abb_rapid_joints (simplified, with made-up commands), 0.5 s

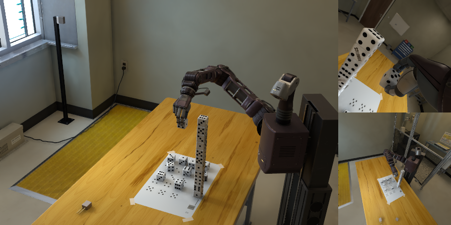R joints 126 52 -100 106 125 -49 -10, 467 -68 360, 13 25 -96, 44 85 28, 34, tips 13 15 104, 20 61 105, 6 61 105, -9 35 47, -18 35 43. Torso joints 608. Base. Camera 661 1537 1261, -7 -88 -47, -100 7 2
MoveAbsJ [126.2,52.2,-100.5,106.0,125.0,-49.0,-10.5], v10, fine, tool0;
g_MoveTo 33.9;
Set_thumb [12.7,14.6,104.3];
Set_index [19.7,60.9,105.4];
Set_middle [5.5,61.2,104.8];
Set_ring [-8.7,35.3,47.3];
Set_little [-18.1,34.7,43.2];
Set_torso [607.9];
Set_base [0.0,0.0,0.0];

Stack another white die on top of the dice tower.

MoveAbsJ [137.0,47.1,-95.1,99.3,132.0,-60.0,-4.8], v300, fine, tool0;
g_MoveTo 19.1;
Set_thumb [13.5,30.0,100.8];
Set_index [18.8,52.8,103.2];
Set_middle [5.3,53.9,102.9];
Set_ring [-8.9,35.5,47.0];
Set_little [-17.6,33.9,43.8];
